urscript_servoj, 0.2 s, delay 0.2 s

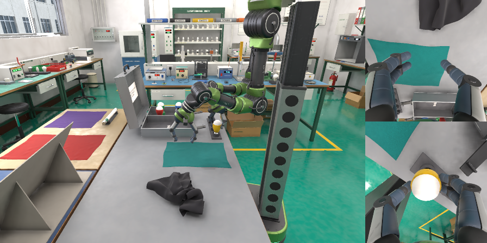R joints -46 -3 104 41 -107 85, 266 73 81, -1 0 -100, 88 -48 -1, 49, tips 0 -33 146, 12 33 147, -12 31 146. L joints 45 -8 122 20 -78 152, 373 462 163, 2 0 -100, 97 25 2, 60, tips 0 39 146, 12 -38 147, -12 -38 147. Torso joints 715. Base. Camera 119 1344 634, 26 -88 -39, -96 -28 -1
servoj([-0.8062, -0.0601, 1.8095, 0.7151, -1.8762, 1.4896]) # right
rq_move(157) # right
set_thumb([0.000, -0.033, 0.146]) # right
set_index([0.012, 0.033, 0.147]) # right
set_middle([-0.012, 0.031, 0.146]) # right
servoj([0.7930, -0.1425, 2.1339, 0.3536, -1.3637, 2.6445]) # left
rq_move(135) # left
set_thumb([0.000, 0.039, 0.146]) # left
set_index([0.012, -0.038, 0.147]) # left
set_middle([-0.012, -0.038, 0.147]) # left
set_torso([0.715])
set_base([0.000, 0.000, 0.0000])

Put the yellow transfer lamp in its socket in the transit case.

servoj([-0.8064, -0.0605, 1.8107, 0.7153, -1.8769, 1.4902]) # right
rq_move(192) # right
set_thumb([0.000, -0.018, 0.142]) # right
set_index([0.012, 0.020, 0.144]) # right
set_middle([-0.012, 0.022, 0.145]) # right
rq_move(134) # left
set_thumb([0.000, 0.040, 0.146]) # left
set_index([0.012, -0.038, 0.146]) # left
set_middle([-0.012, -0.038, 0.146]) # left
set_base([0.000, 0.000, -0.0001])
